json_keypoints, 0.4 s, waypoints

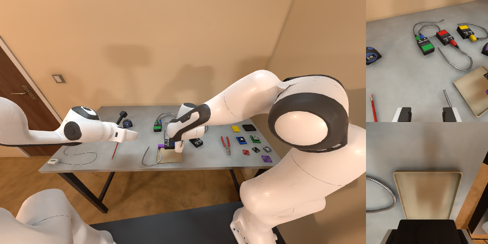R 450 -40 955, 2 27 -96, -100 7 -1, 60. L 486 226 1054, 66 -39 -64, -50 -87 1, 38. Camera -78 -12 1528, 79 -11 -61, -13 -99 0
{"right": {"points": [447.3, -72.6, 1070.1, 490.0, -42.6, 954.9, 410.3, -37.3, 954.4]}, "left": {"points": [407.0, 272.8, 1131.1, 471.9, 201.5, 1054.2, 500.5, 251.4, 1053.5]}}

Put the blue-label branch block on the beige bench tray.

{"right": {"points": [447.8, -73.8, 1041.9, 484.9, -42.6, 926.7, 415.2, -37.4, 926.9]}, "left": {"points": [407.4, 272.8, 1131.1, 472.4, 201.6, 1054.2, 500.9, 251.5, 1053.5]}}
